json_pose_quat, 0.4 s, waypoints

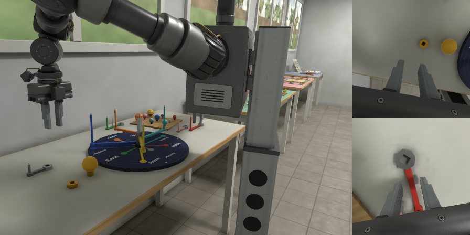R 238 -505 36, 0 0 -100, -97 25 0, 32. L 479 370 232, 0 0 -100, -26 -97 0, 26. Base. Camera -93 995 469, 29 -92 -26, -95 -30 3
{"right": {"position": [0.238, -0.505, 0.036], "rotation": [0.000, -0.611, 0.792, 0.001], "gripper": 0.032}, "left": {"position": [0.479, 0.370, 0.232], "rotation": [0.001, -0.991, 0.130, 0.000], "gripper": 0.026}, "base": [0.000, 0.000, 0.000]}

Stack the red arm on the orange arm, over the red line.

{"right": {"position": [0.237, -0.505, 0.014], "rotation": [-0.001, -0.611, 0.792, 0.001]}, "left": {"position": [0.480, 0.370, 0.231], "rotation": [0.001, -0.991, 0.131, 0.001]}}
